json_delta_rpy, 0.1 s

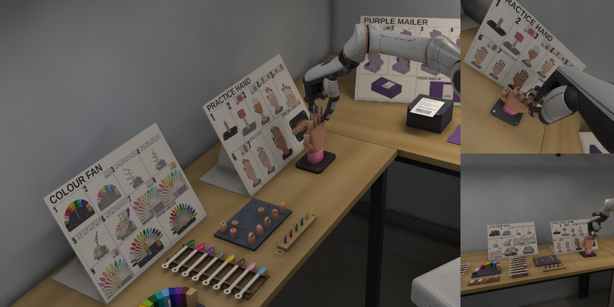R 736 68 159, 1 -2 -100, 90 44 0, 4, tips 22 48 177, 23 83 179, 10 64 89, -15 61 79, -31 59 73. Base. Camera -857 1221 1200, 76 -40 -51, -49 -87 -6

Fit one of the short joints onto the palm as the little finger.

{"arm": {"grip": 0.04, "thumb": {"thumb_x": 0.0, "thumb_y": -1.4, "thumb_z": 0.1}}}
